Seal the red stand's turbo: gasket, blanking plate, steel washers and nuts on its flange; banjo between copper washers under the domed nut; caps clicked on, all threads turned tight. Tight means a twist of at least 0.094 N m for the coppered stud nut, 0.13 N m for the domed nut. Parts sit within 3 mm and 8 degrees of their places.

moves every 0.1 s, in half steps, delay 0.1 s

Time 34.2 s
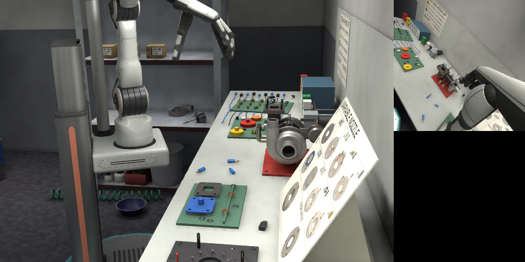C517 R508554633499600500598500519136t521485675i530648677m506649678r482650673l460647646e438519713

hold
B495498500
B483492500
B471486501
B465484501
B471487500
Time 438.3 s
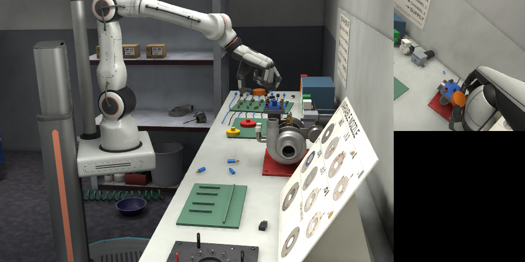C517 R559599671506600500599494491024t524535654i524596656m509564589r485561580l469559572e425519704

R513520372
R519530378
R521536390
R519532418
R514522448
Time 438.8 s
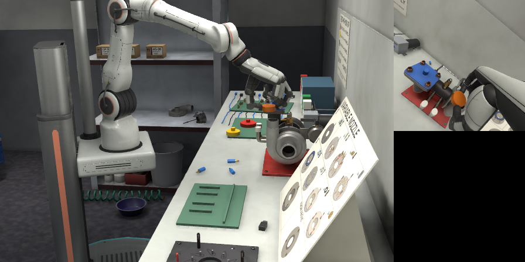C517 R563606639505600501600495491024t524535654i524596656m509564589r485561580l469559572e441521693

R506510476
R502504492
hold
R500500502498502500500
hold
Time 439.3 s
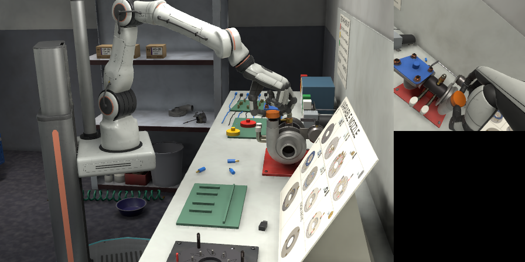C517 R565608633505600500599495491024t524535654i524596656m509564589r485561580l469559572e445522689

R498498502
hold
hold
R498498504
R498500506
hold
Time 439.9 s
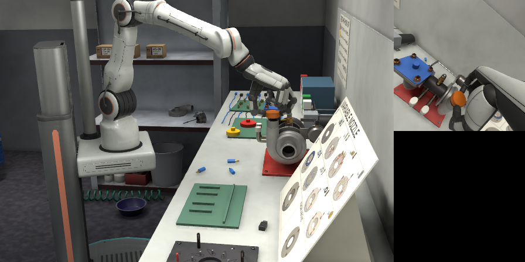C517 R565608634505600499599495490024t524535654i524596656m509564589r485561580l469559572e445522690

hold
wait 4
R500504500
R500512498
R498518500
R498516500
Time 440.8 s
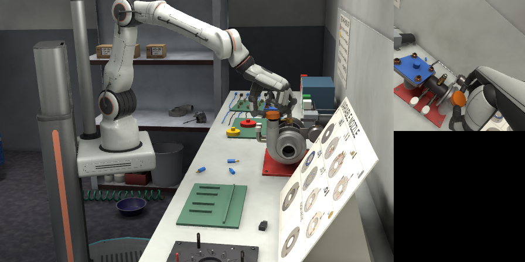C517 R565610634505600499599495490024t524535654i524596656m509564589r485561580l469559572e446522689

R498518500
R498520500
R498512502
hold
R498500502
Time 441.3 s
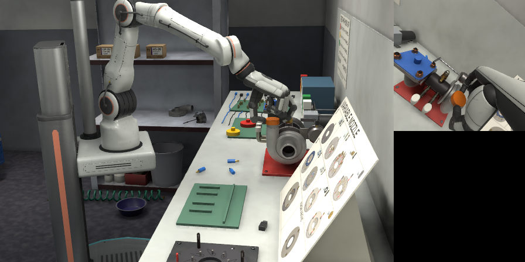C517 R565615634505600499599495490024t524535654i524596656m509564589r485561580l469559572e446523689

hold
Rt500507498i501493498
Rt500502499i500497499
Rt500499500i500501500
Rt500499500i500501500
Rt500498500i500501500
Rt500498500i500501500
